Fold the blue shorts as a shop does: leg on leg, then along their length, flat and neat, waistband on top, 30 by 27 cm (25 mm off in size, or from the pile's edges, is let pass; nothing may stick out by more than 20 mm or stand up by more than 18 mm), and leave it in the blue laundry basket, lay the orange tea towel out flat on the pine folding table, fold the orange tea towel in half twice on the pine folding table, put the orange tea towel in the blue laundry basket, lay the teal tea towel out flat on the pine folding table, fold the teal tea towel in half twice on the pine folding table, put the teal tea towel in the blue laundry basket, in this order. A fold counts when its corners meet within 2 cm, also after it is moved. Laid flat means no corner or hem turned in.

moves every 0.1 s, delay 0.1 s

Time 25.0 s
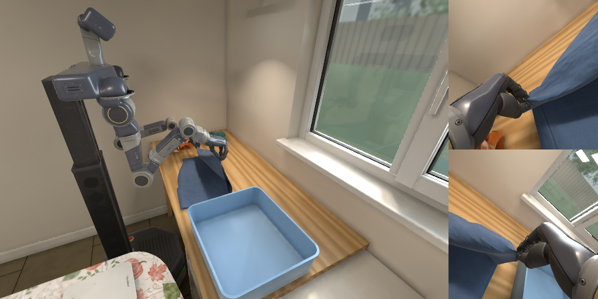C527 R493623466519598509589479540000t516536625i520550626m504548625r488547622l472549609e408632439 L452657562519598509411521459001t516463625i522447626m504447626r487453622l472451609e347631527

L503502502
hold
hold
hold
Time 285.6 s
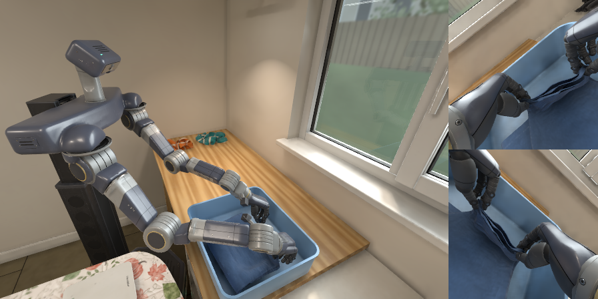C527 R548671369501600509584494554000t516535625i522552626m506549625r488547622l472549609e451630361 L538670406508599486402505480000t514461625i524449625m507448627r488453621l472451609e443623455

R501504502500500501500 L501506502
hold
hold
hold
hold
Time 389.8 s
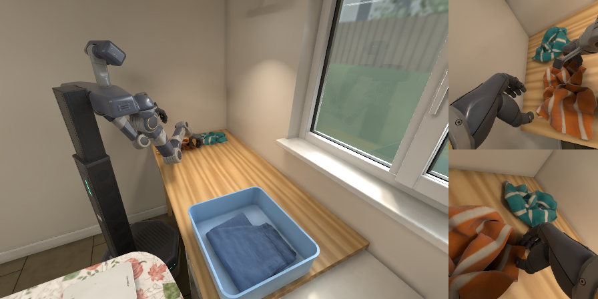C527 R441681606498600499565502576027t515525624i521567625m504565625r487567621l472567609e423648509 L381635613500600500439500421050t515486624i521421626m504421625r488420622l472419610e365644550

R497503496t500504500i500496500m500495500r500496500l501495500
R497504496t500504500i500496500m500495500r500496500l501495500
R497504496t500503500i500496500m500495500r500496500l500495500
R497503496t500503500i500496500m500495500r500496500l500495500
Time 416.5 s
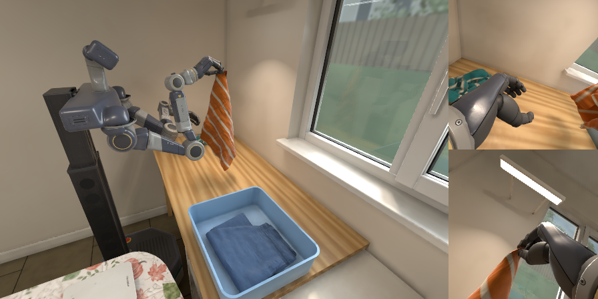C527 R492531506573537557529407523000t514544624i521556627m504542623r487547621l472549609e462611460 L450619573560549436427500432050t515486624i521421626m504421625r488420622l472419610e421616519

R500500498500493500500 L504496493497505498500e467554513
R500500498500492500500 L505498488495507499500e474538509
R499499498500491500500 L505496488494507498500e491511504
R500499497500491500500 L506494490495506497500e497504503
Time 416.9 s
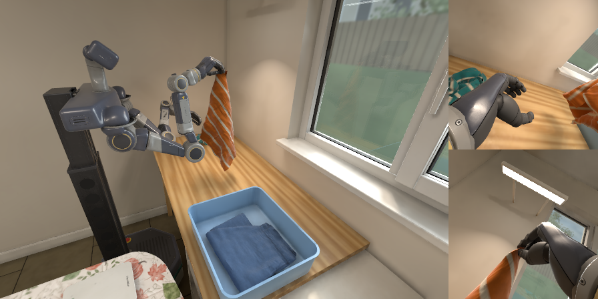C527 R492531505566538565527407526000t514544624i521556627m504542623r487547621l472549609e462612457 L452618569555545429422497438050t515486624i521421626m504421625r488420622l472419610e412630523

R501499497500491500500 L507495490495506497500e495507505
R501499497500490500500 L508495490495507498500e494507506
R500499498501490500500 L507494490495508498500e495506506
R500500498501489500500 L507494489495508497500e496505505
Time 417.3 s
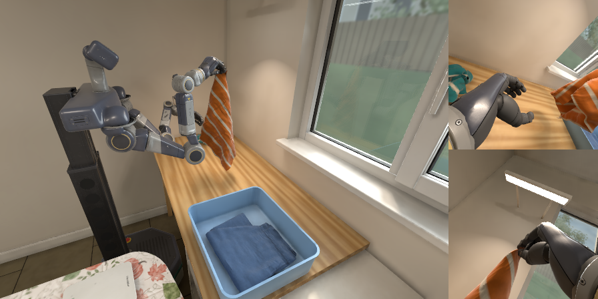C527 R493531505556538574523407530000t514544624i521556627m504542623r487547621l472549609e463612455 L456615565548537421415496447050t515486624i521421626m504421625r488420622l472419610e410633525

R500499498500489500500 L508494489494508497500e497504504
R501499498500489500500 L508493489494508497500e498502503
R501499498500489500500 L508493488495508497500e499501503
R501499498500489500500 L508494488495508497500e500500502
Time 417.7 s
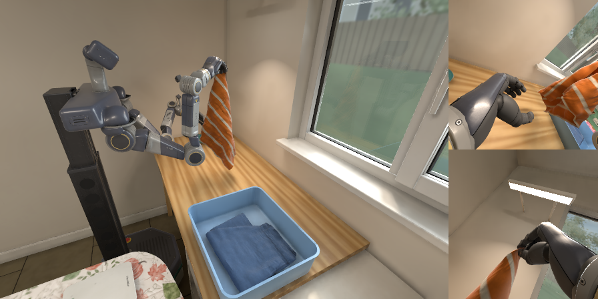C527 R493531505544538581518407533000t514544624i521556627m504542623r487547621l472549609e464612453 L459613560540529413410495457050t515486624i521421626m504421625r488420622l472419610e409634526

R501499497500489499500 L508494489494508497500e501499501
R500499497500489499500 L508493489494508498500e502498501
R500499498500489500500 L508493488495507498500e500500503
R501499499500489500500 L508494488495507497500e497503504
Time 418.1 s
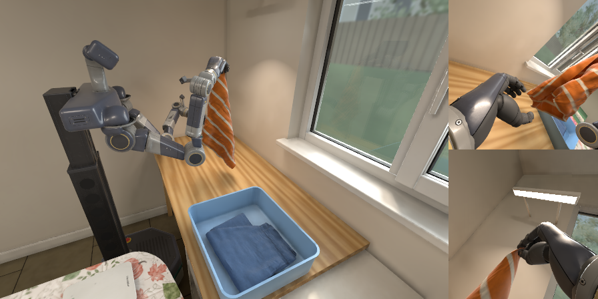C527 R493531504528537588511407536000t514544624i521556627m504542623r487547621l472549609e465611451 L463609554528519406405495470050t515486624i521421626m504421625r488420622l472419610e409634527

R501499499500489500500 L508494489494507497500e497504505
R500499499500490500500 L507494490495507498500e499502505
R500499499500491500500 L506494490495507498500e500499504
R500500499500491500500 L506494490495507497500e500498502
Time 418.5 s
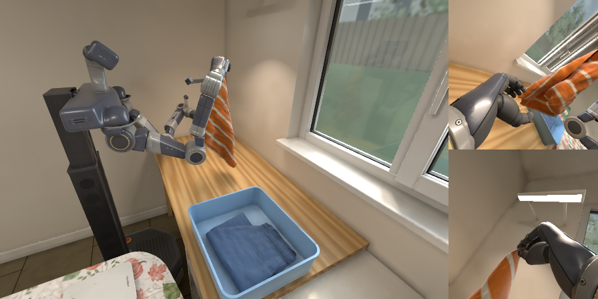C527 R494530504514537592505407537000t514544624i521556627m504542623r487547621l472549609e466608451 L466607549518511402402497481050t515486624i521421626m504421625r488420622l472419610e408635529

R501500499500491500500 L506495491496506498500e500499502
R501499499500492500500 L506496492496505498500e501500503
R500499499500493500500 L505496492496505498500e501500503
R499499499500494500500 L504496493497504499500e500500503
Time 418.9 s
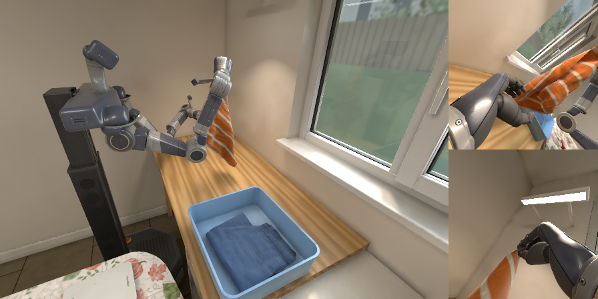C527 R494531503502537593501407537000t514544624i521556627m504542623r487547621l472549609e467606452 L469604545509503400400499491050t515486624i521421626m504421625r488420622l472419610e408635530

R499499499500495500500 L503496494498504499500e499500504
R499499499500497500500 L501498497498502499500
hold
R498499500
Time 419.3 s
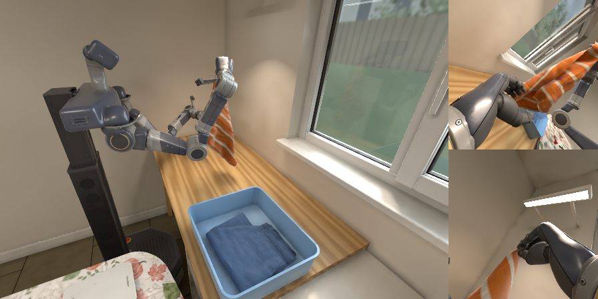C527 R494531503496538593498407538000t514544624i521556627m504542623r487547621l472549609e467604452 L470603543505500400400500495050t515486624i521421626m504421625r488420622l472419610e408635531

hold
hold
hold
L498499500
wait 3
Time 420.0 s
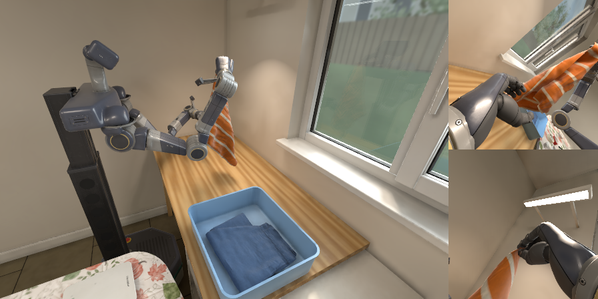C527 R494530503496538593499407538000t514544624i521556627m504542623r487547621l472549609e467604452 L470603543505500400400500495050t515486624i521421626m504421625r488420622l472419610e408635530

hold
hold
hold
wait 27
L501501497500501500500t500497500i500502500m500501500r500502500
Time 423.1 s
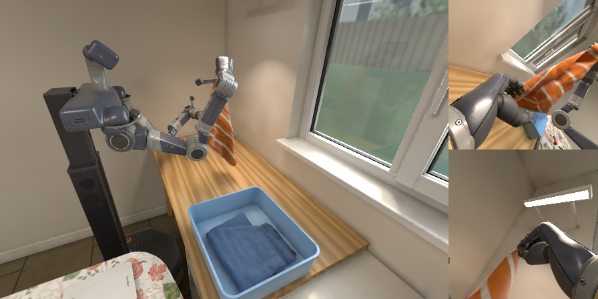C527 R494530503496538593499407538000t514544624i521556627m504542623r487547621l472549609e467604452 L470603543505500400400500495050t515486624i521421626m504421625r488420622l472419610e408635530

L504502493500502500500t500496500r500504500l500503500e498503502
L507502490500502500500t500490499i499505499m500502500e495505504
L508503489500502500500t500498500i500502500m500501500e494506505
L509504487500503500500t500493499i500505499m500502500e494505504
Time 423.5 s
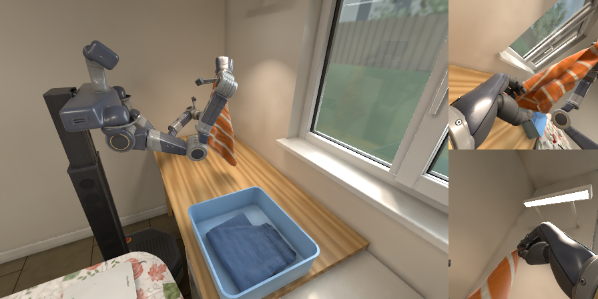C527 R494530503496538593499407538000t514544624i521556627m504542623r487547621l472549609e467604452 L473604539502500400400500498040t515479624i521425625m504423625r488424622l472421610e406637532

L509505487500503500500t500503500i500499500m500502500
L509504488500502500500i500499500
L509503488500502500500
L507502489500502500500
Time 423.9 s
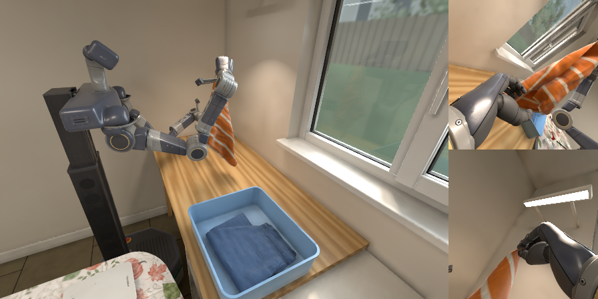C527 R494530503496538593499407538000t514544624i521556627m504542623r487547621l472549609e467604452 L477606534497500400400500503042t515481624i521425625m504424625r488424622l472422610e406637531

L505502491500502500500
L502501496
hold
hold
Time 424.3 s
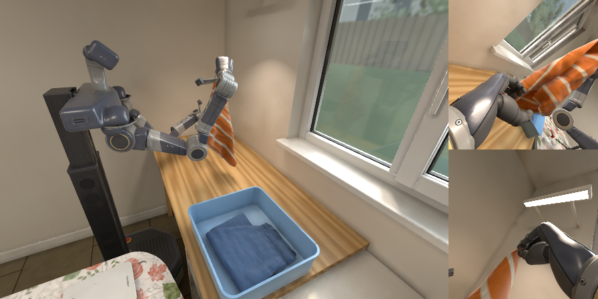C527 R494530503496538593499407538000t514544624i521556627m504542623r487547621l472549609e467604452 L479607531496500400400500504042t515481624i521425625m504424625r488424622l472422610e406637531

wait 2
L498501499497501501500t500499500i500501500r500503500l500504500
L497503499493503502500t500491499i500504500m500502500
L496504499491504503500t500498500i500501500m500500501
L496504499490505504500t501491499i500505500m500503500
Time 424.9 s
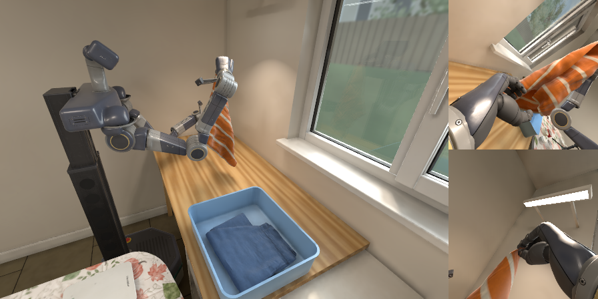C527 R494530503496538593499407538000t514544624i521556627m504542623r487547621l472549609e467604452 L479608531493493400400498507036t515477624i521427625m504425625r488427622l472425610e406637530

L496505499490506505500t500502501i500501500
L495506499489506505500t500496500i500503500
L495506498487506505500t500504501i500499500
L496506497486507506500
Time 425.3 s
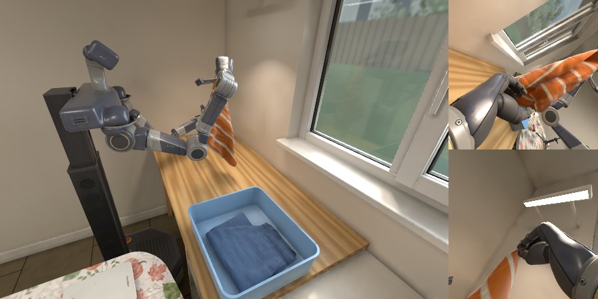C527 R494530503496538593499407538000t514544624i521556627m504542623r487547621l472549609e467604452 L477610531486476404402492517032t515475624i521429625m504428625r488427622l472425610e405638530

L496506497486507506500
L496507496486507506500t500502500
L496507496485507506500
L497506496485507507500e495504501
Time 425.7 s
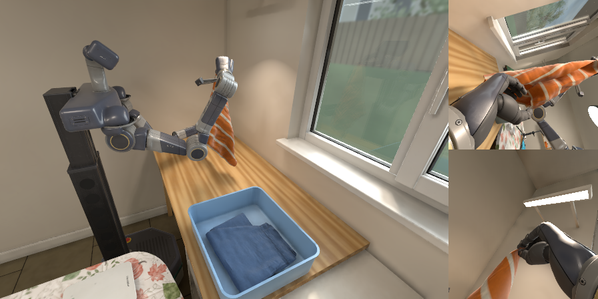C527 R494530503496538593499407538000t514544624i521556627m504542623r487547621l472549609e467604452 L475612530479454414405487530036t515478624i521428625m504428625r488427622l472425610e404639528

L498505496485508507500e495504501
L498506496485508507500
L498506495485507508500
L498505494486507510500
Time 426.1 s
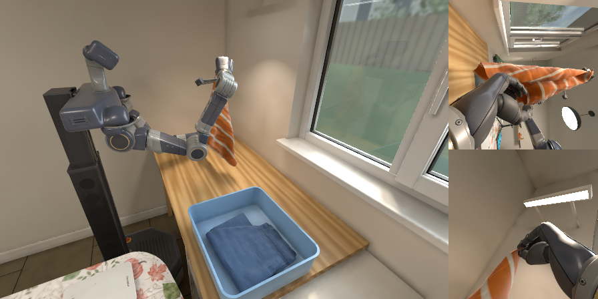C527 R494530503496538593499407538000t514544624i521556627m504542623r487547621l472549609e467604452 L475614529476433430411485544036t515479624i521428625m504428625r488427622l472425610e402640526

L498505494488507512500
L498505493489507513500
L498504492490507513500
L499504491490507513500
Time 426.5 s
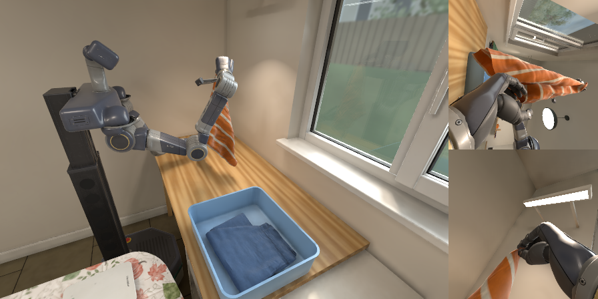C527 R494530503496538593499407538000t514544624i521556627m504542623r487547621l472549609e467604452 L475616527484418446420478556036t515479624i521428625m504428625r488427622l472425610e398643522

L499503490490506512500
L499503490490506511500
L499502489491506510500
L500501488492505510500
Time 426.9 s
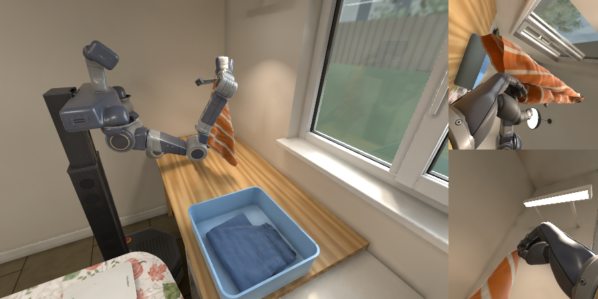C527 R494530503496538593499407537000t514544624i521556627m504542623r487547621l472549609e467604452 L475617523496409460431473567036t515479624i521428625m504428625r488427622l472425610e393646517

L502499487493504510500
L505499486494504510500
L508498485495504509500
L508497486496503507500
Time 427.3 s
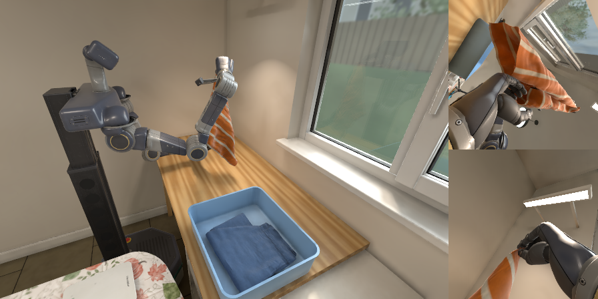C527 R494530503496538593499407537000t514544624i521556627m504542623r487547621l472549609e467604452 L478617517508405469440470574036t515479624i521428625m504428625r488427622l472425610e390647513

L505498492498501504500
L501499497
hold
hold
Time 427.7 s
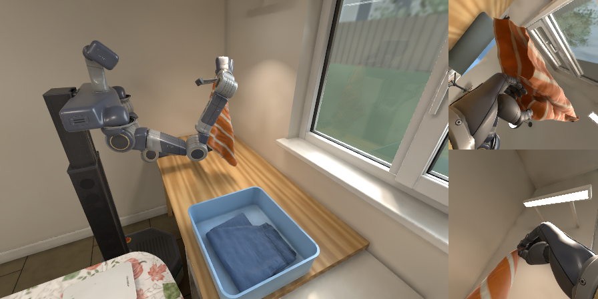C527 R494530503496538593499407537000t514544624i521556627m504542623r487547621l472549609e467604452 L480617514513405471443469576036t515479624i521428625m504428625r488427622l472425610e389647511

hold
hold
hold
hold
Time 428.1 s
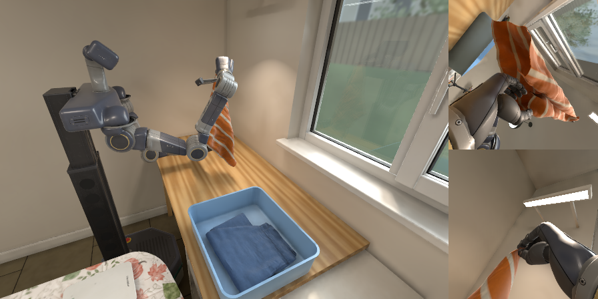C527 R494530503496538593499407537000t514544624i521556627m504542623r487547621l472549609e467604452 L480617514513405471443469576036t515479624i521428625m504428625r488427622l472425610e389647511

hold
hold
hold
hold
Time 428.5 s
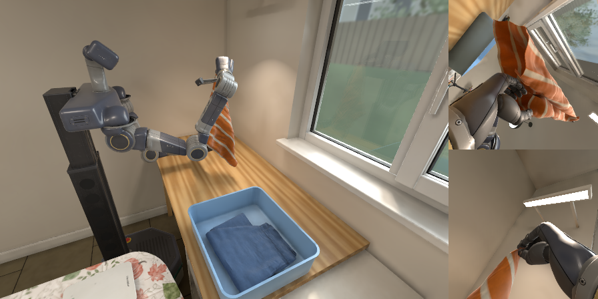C527 R494530503496538593499407537000t514544624i521556627m504542623r487547621l472549609e467604452 L480617514513405471443469576036t515479624i521428625m504428625r488427622l472425610e389647511

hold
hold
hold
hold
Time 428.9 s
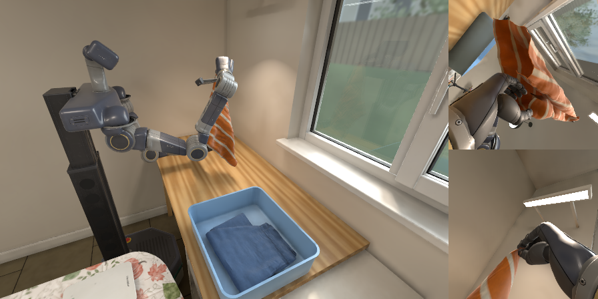C527 R494530503496538593499407537000t514544624i521556627m504542623r487547621l472549609e467604452 L480617514513405471443469576036t515479624i521428625m504428625r488427622l472425610e389647511

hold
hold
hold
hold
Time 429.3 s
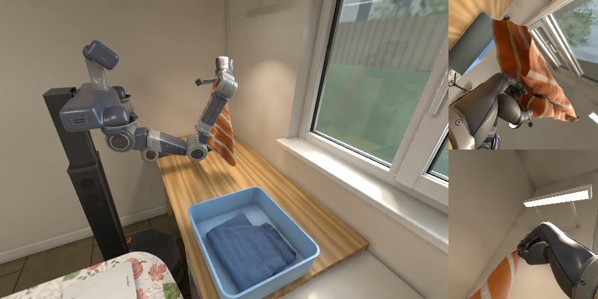C527 R494530503496538593499407537000t514544624i521556627m504542623r487547621l472549609e467604452 L480617514513405471443469576036t515479624i521428625m504428625r488427622l472425610e389647511

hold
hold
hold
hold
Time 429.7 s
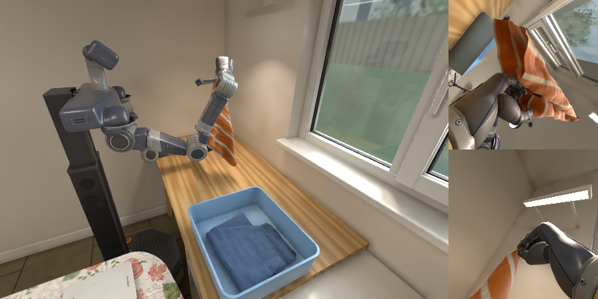C527 R494530503496538593499407537000t514544624i521556627m504542623r487547621l472549609e467604452 L480617514513405471443469576036t515479624i521428625m504428625r488427622l472425610e389647511

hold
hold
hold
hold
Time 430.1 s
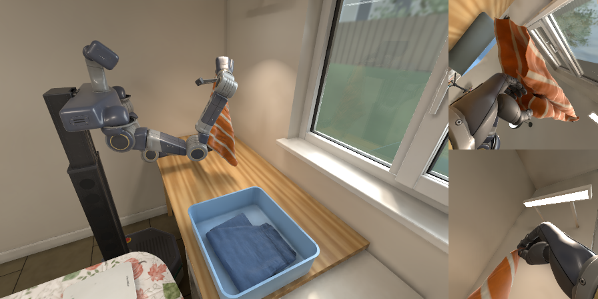C527 R494530503496538593499407537000t514544624i521556627m504542623r487547621l472549609e467604452 L480617514513405471443469576036t515479624i521428625m504428625r488427622l472425610e389647511

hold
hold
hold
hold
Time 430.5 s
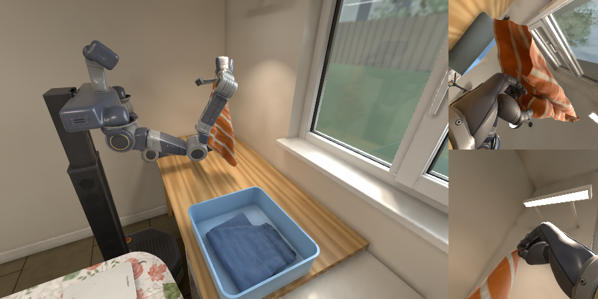C527 R494530503496538593499407537000t514544624i521556627m504542623r487547621l472549609e467604452 L480617514513405471443469576036t515479624i521428625m504428625r488427622l472425610e389647511

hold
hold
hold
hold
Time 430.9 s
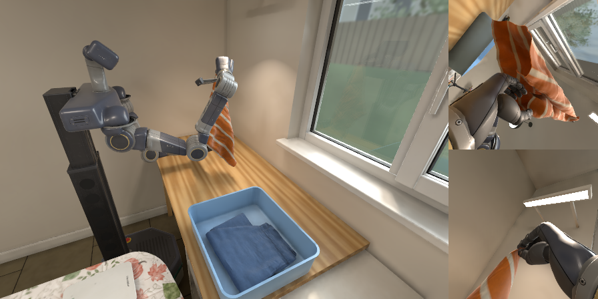C527 R494530503496538593499407537000t514544624i521556627m504542623r487547621l472549609e467604452 L480617514513405471443469576036t515479624i521428625m504428625r488427622l472425610e389647511

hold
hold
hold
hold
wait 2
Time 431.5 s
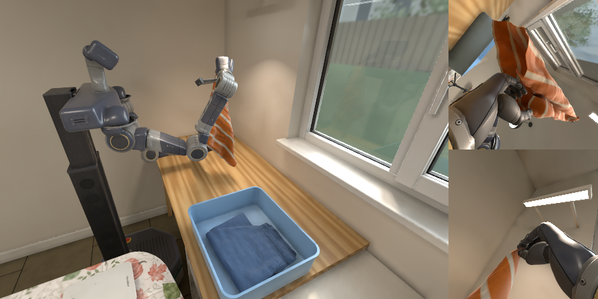C527 R494530503496538593499407537000t514544624i521556627m504542623r487547621l472549609e467604452 L480617514513405471443469576036t515479624i521428625m504428625r488427622l472425610e389647511

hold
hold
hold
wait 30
L500497496499501500500
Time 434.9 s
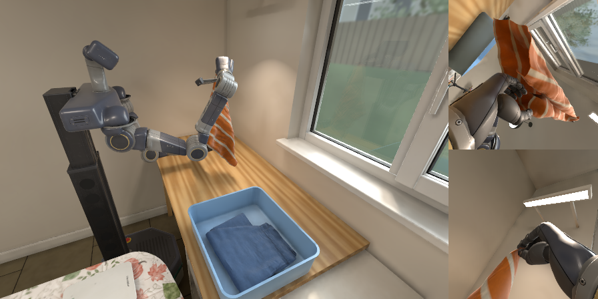C527 R494530503496538593499407537000t514544624i521556627m504542623r487547621l472549609e467604452 L480617514513405471443469576036t515479624i521428625m504428625r488427622l472425610e389647511

L503495492498503499500
L504493489498503498500
L504491489498503498500
L503490492498503498500
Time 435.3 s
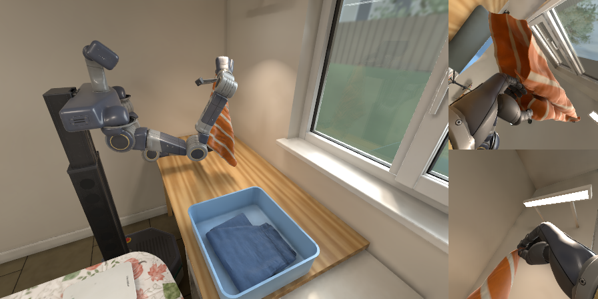C527 R494530503496538593499407537000t514544624i521556627m504542623r487547621l472549609e467604452 L482614510510404473446473579036t515479624i521428625m504428625r488427622l472425610e392645510

L502487495498502499500
L501486497499501499500
L501485498499501499500
L500486499
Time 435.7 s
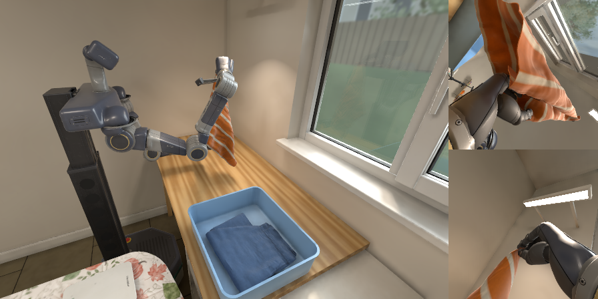C527 R494530503496538593499407537000t514544624i521556627m504542623r487547621l472549609e467604452 L484609508507403475447475581036t515479624i521428625m504428625r488427622l472425610e394644509

L499488499
L499493500
hold
hold
